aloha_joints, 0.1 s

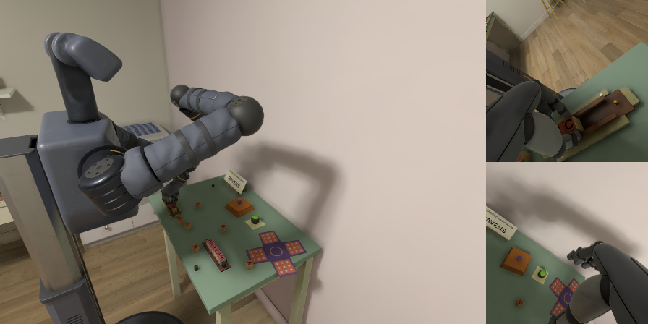R joints 111 11 -88 112 -105 95 -79, 438 57 417, 0 0 -100, 100 0 0, 96, tips 15 -12 123, 21 106 124, 4 106 125, -13 107 122, -28 104 102. L joints 36 53 -66 97 81 -101 -140, 327 311 33, 0 0 -100, 100 -1 0, 10, tips 16 -29 124, 15 -63 126, 7 -45 62, -10 -42 56, -22 -42 51. Torso joints 797. Base. Camera 42 -777 795, 49 75 -44, 84 -54 2
[0.626, 0.928, -1.152, 1.687, 1.408, -1.764, -2.444, 0.10, 0.016, -0.029, 0.124, 0.015, -0.063, 0.126, 0.007, -0.045, 0.062, -0.010, -0.042, 0.056, -0.022, -0.042, 0.051, 1.944, 0.185, -1.538, 1.955, -1.827, 1.654, -1.387, 1.00, 0.015, -0.012, 0.123, 0.021, 0.106, 0.124, 0.004, 0.106, 0.125, -0.013, 0.107, 0.122, -0.028, 0.104, 0.102, 0.797, 0.000, 0.000, 0.000]

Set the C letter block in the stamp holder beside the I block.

[0.624, 0.929, -1.152, 1.688, 1.407, -1.762, -2.444, 0.14, 0.016, -0.026, 0.124, 0.015, -0.066, 0.126, 0.007, -0.045, 0.063, -0.010, -0.042, 0.057, -0.021, -0.041, 0.051, 1.944, 0.185, -1.538, 1.955, -1.826, 1.654, -1.387, 1.00, 0.015, -0.012, 0.123, 0.021, 0.106, 0.124, 0.004, 0.106, 0.125, -0.013, 0.107, 0.122, -0.028, 0.104, 0.102, 0.797, 0.000, 0.000, 0.000]
